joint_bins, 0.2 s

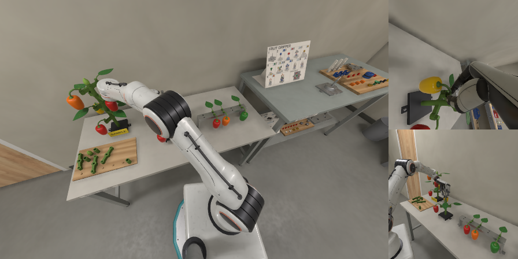R joints -45 45 66 -81 108 43, 614 310 219, -19 -45 -87, 85 -52 8, 0, tips 22 52 175, 23 81 177, 10 64 89, -14 61 79, -31 59 72. Torso joints 463. Base. Camera 16 152 801, 60 -6 -80, -9 -100 0

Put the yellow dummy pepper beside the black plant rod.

128 128 128 128 128 128 1 128 125 129 128 131 129 128 128 128 128 128 128 128 128 128 128 128 128 128
